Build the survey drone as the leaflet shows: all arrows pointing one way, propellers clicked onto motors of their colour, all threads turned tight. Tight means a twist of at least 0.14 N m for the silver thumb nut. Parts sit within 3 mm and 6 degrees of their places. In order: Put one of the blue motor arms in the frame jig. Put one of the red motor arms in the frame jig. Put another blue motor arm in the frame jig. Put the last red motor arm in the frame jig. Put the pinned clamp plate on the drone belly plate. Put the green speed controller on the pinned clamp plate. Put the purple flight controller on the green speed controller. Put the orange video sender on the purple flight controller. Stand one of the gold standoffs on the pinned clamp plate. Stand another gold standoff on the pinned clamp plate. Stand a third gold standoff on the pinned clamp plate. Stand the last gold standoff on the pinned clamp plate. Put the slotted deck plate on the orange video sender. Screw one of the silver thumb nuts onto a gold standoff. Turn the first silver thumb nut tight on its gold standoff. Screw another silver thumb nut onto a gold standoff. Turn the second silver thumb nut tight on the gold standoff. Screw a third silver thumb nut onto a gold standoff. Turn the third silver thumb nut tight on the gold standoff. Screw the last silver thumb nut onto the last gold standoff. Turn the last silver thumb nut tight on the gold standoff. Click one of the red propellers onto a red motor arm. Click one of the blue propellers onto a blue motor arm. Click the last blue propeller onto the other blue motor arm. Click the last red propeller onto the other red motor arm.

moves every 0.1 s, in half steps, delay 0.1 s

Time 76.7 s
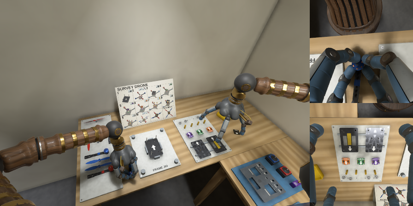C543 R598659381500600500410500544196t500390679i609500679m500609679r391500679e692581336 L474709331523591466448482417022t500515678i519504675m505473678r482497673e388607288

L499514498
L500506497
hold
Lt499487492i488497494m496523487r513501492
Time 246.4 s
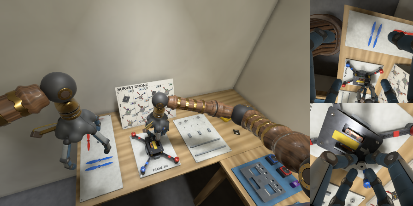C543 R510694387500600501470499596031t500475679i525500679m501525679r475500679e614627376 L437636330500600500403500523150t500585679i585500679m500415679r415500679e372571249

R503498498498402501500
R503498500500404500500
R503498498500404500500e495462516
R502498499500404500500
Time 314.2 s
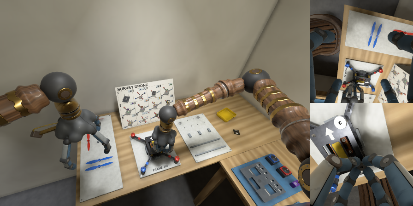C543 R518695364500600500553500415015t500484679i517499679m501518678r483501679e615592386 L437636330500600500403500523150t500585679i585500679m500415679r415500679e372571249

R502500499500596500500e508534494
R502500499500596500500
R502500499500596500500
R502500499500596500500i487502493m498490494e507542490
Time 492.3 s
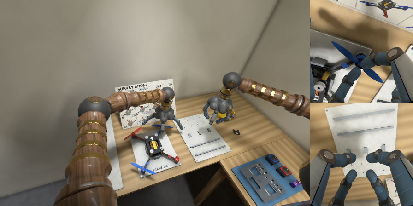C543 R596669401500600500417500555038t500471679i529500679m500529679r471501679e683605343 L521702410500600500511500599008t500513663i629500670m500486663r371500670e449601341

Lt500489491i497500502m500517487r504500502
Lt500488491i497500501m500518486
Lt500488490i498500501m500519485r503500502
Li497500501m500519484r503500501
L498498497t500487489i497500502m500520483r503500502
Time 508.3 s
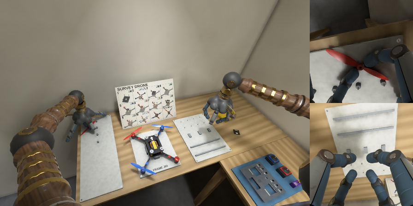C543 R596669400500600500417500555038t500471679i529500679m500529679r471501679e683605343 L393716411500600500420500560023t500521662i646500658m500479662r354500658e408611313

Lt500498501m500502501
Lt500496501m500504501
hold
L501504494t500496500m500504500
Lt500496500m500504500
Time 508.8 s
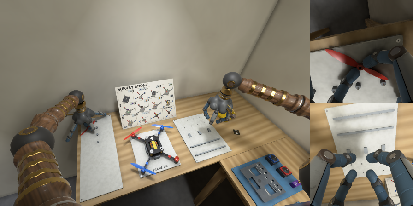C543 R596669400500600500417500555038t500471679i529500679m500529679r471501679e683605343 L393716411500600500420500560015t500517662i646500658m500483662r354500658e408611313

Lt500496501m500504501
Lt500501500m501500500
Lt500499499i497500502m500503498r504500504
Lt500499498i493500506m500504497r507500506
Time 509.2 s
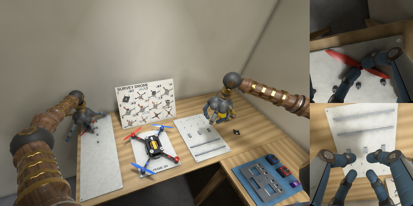C543 R596669400500600500417500555038t500471679i529500679m500529679r471501679e683605343 L393716411500600500420500560011t500515662i646500658m500485662r354500658e408611313

L500496497t500498499i492500507r508500506e510494513
L500488497i492500506r508500506
L499482496i492500506r508500506
L499480496i494500505r508500505
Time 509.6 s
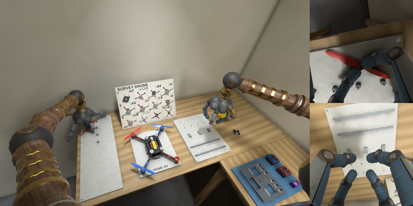C543 R596669400500600500417500555038t500471679i529500679m500529679r471501679e683605343 L393715411500600500420500560010t500515662i637500665m500485662r363500665e407609313

Lt500497498i492500505r508500505
Lr508500505
Li496500502r508500505
L500498497i496500502r507500504
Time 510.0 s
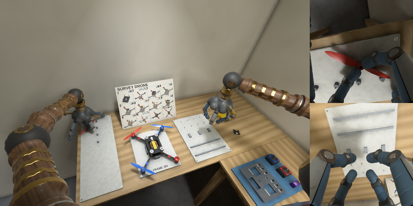C543 R596669400500600500417500555038t500471679i529500679m500529679r471501679e683605343 L393713411500600500420500560010t500515662i628500671m499485662r373500671e406608313

L501496494i495500503
L498492491
L494488485i495500502
L490480473
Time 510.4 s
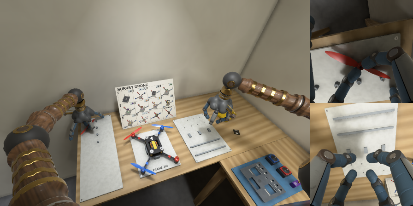C543 R596669400500600500417500555038t500471679i529500679m500529679r471501679e683605343 L393712411500600500420500560010t500515662i623500674m499485662r378500674e404607311

L490472460
L499464446500498500500
L518460437e452472449
L544458435499498498500e457468450
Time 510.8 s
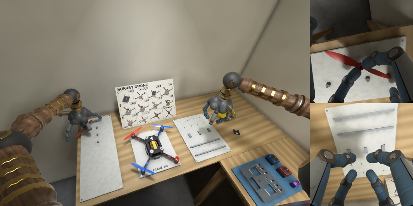C543 R596669400500600500417500555038t500471679i529500679m500529679r471501679e683605343 L393706401500600500420499560010t500515662i620500674m499485662r378500674e393602299

L568460437499496498500e466474458
L584466445499496498500e477480470
L590472450499496498500e486484481
L594476455499496498500e493490490
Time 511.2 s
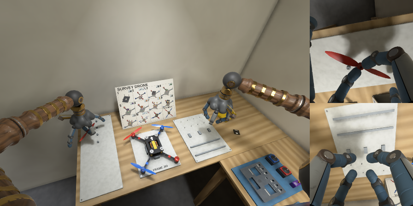C543 R596669400500600500417500555038t500471679i529500679m500529679r471501679e683605343 L408698388499600501418499558010t500514662i620500674m499485662r378500674e386596289

L596480458498496497500e500492503
L597482463499496498500
L598484464499496498500
L602484466499496498500
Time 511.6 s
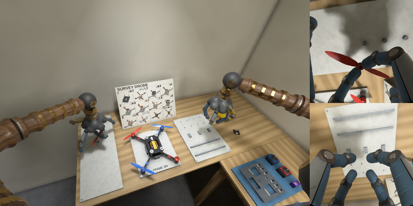C543 R596669400500600500417500555038t500471679i529500679m500529679r471501679e683605343 L429694380499600501416499555010t500514662i620500674m499485662r378500674e385594289

L600486467497496500500e516500528
L600488470e520500533
L600490470499496498500e523502538
L601490472e524504539
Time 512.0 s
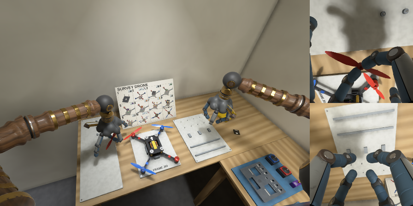C543 R596669400500600500417500555038t500471679i529500679m500529679r471501679e683605343 L451691373499600500415499552010t500514662i620500674m499485662r378500674e389593295

L598490471499496498500e528508541
L600492473e535510546
L602494473499498498500
L602494473500496500500
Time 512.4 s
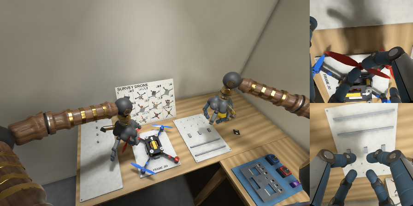C543 R596669400500600500417500555038t500471679i529500679m500529679r471501679e683605343 L474689367499600500413499550010t500514662i620500674m499485662r378500674e396595305

L601496475500496500500
L601498475500498497500e551514552
L601498475500498497500
L599498476499496498500
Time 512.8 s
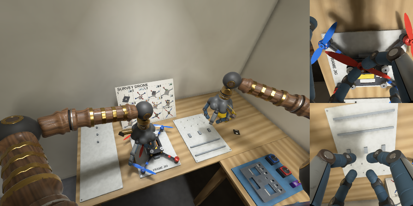C543 R596669400500600500417500555038t500471679i529500679m500529679r471501679e683605343 L497689362499600500412499547010t500514662i620500674m499485662r378500674e408598317

L600500477499496498500
L600504477500496500500
L600506477e578518551
L599510479502498499500e579518546
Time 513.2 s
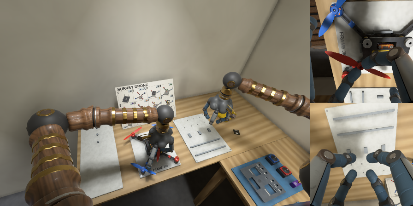C543 R596669400500600500417500555038t500471679i529500679m500529679r471501679e683605343 L519689358499600499410499545010t500514662i620500674m499485662r378500674e424603329

L593514481502496499500e579522539
L577520483e569524529
L558522487e554522519
L536520491500498497500
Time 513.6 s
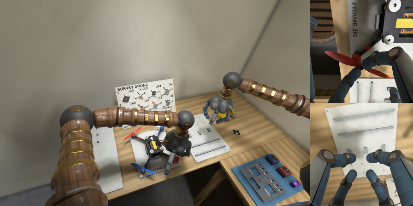C543 R596669400500600500417500555038t500471679i529500679m500529679r471501679e683605343 L538693354499600500410499543010t500514662i620500674m499485662r378500674e439607336

L518514494
L506506495
L502500496500500500500
hold
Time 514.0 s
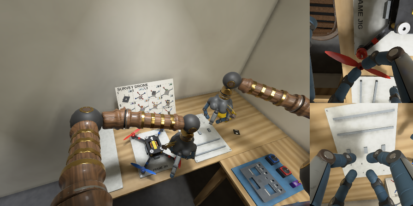C543 R596669400500600500417500555038t500471679i529500679m500529679r471501679e683605343 L542696354500600500409500542010t500514662i620500674m499485662r378500674e442609336

hold
L492510499502500499500
L488522497503500498500
L489520496503500498500
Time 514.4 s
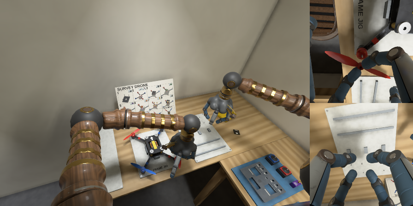C543 R596669400500600500417500555038t500471679i529500679m500529679r471501679e683605343 L542698354500600500409500542010t500514662i620500674m499485662r378500674e440611335

L493512498
L496508498503500500500
L499506496
L500506497
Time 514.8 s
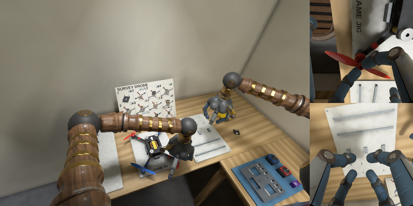C543 R596669400500600500417500555038t500471679i529500679m500529679r471501679e683605343 L541701354500600502409499542010t500514662i620500674m499485662r378500674e440612334

L499508498
L498510497
L498510497
hold
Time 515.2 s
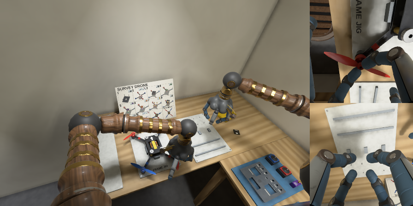C543 R596669400500600500417500555038t500471679i529500679m500529679r471501679e683605343 L541703353500600502409499542010t500514662i620500674m499485662r378500674e440613334

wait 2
Lt500498499m501503498
Lt500499500m500501500
Lt500501500m500499500
Lt500502500
Lt500502500m500498500
Lt500503500m500497500
Lt500503500m500496500
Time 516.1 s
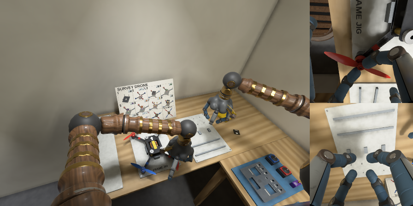C543 R596669400500600500417500555038t500471679i529500679m500529679r471501679e683605343 L541704354500600502409499542014t500517662i620500674m500483662r378500674e440613334

Lt500503500i507500496r493500496
Li516500491r485500491
L500496497i519500488m500499501r484500490
L500492497497500500500t500501501i517500489r485500489
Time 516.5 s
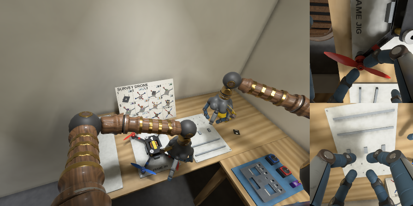C543 R596669400500600500417500555038t500471679i529500679m500529679r471501679e683605343 L541703353500600502409499542020t500520662i634500667m500480662r366500667e440613334

L498488497i511500492r489500492
L498490497498500501500i507500495r492500494
L498494497
hold
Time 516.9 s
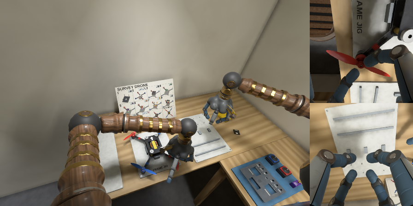C543 R596669400500600500417500555038t500471679i529500679m500529679r471501679e683605343 L541702353500600500409500542021t500520663i645500659m500480663r355500658e440613334

Li501500499r499500499
L500498497t500495500i501500499m500505500
Lr498500498
Lt500495500m500505500
Lt500495500m500505500
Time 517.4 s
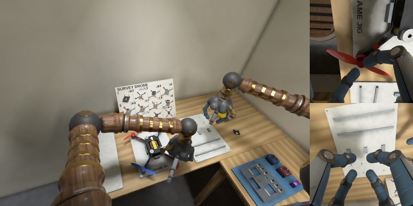C543 R596669400500600500417500555038t500471679i529500679m500529679r471501679e683605343 L541702353500600500409500542013t500516663i646500658m500483663r356500659e440613334

Lt500495500m500505500
Lt500495500m500505500
Lt500499499m500501499
Lt500494494i497500503m500510492r499500499
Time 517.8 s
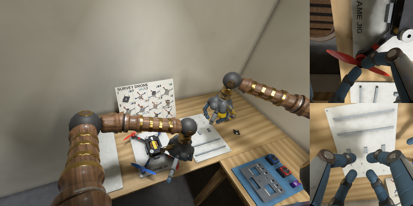C543 R596669400500600500417500555038t500471679i529500679m500529679r471501679e683605343 L541701353500600500409500542007t500513664i646500658m500486664r357500660e440612334

Lt500495495i493500506m500509493r502500501
Lt500494496r503500502
L498502497t500493495i496500503m501509493r502500502
L498510497i496500503m501510493
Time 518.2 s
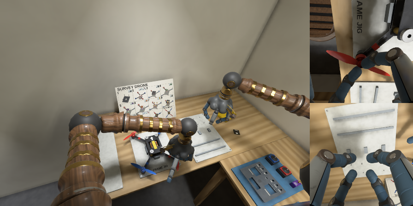C543 R596669400500600500417500555038t500471679i529500679m500529679r471501679e683605343 L541702353500600500409500542007t500513663i640500663m499487663r363500665e440613334

L499516498t500492494i495500503m501511492r498500498e503504500
L499522498i494500504m501512492r499500499e506506501
L498524497t500491495i494500504m501513492
hold
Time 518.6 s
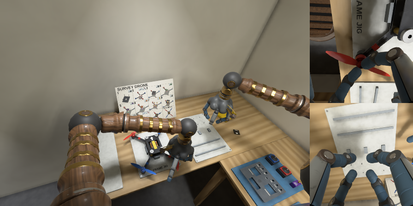C543 R596669400500600500417500555038t500471679i529500679m500529679r471501679e683605343 L541702353500600501409500542008t500513662i634500667m499486662r365500667e440612334

Lt500490495i496500503m501515492r498500499
hold
Lt500489494i496500502m501516490r499500499
L499516496
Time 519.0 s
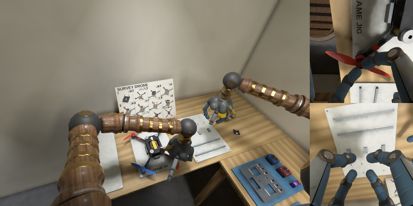C543 R596669400500600500417500555038t500471679i529500679m500529679r471501679e683605343 L541702353500600501409500542008t500513662i628500670m499486662r364500666e440612334

L500508497t500488493i497500502m501517489r502500501
L500500497i498500502m501518488r504500503
L499494496t500488492i497500502m501519487r505500503
L499492496t500487490i496500502m501520485r506500504
hold
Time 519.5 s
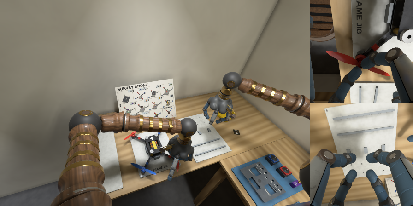C543 R596669400500600500417500555038t500471679i529500679m500529679r471501679e683605343 L541702353500600500409500542007t500513664i625500672m499487664r369500669e440612335

L500494497t500486488i497500501m501521482r505500503
hold
Lt500485487i497500501m501522481r504500502
Lt500484486i498500501m501523480r504500502
L499500496i497500502r504500502
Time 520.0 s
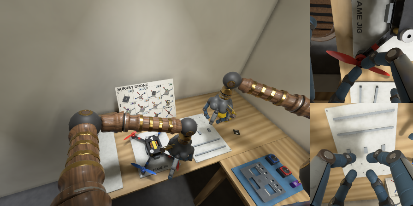C543 R596669400500600500417500555038t500471679i529500679m500529679r471501679e683605343 L541701353500600500409500542007t500513664i620500674m499487664r376500673e440612335

L499502496m501524479r505500502
L498502494t500483485i497500502m501525478r505500502
L498500497i497500501r505500502
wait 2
Lr502500501
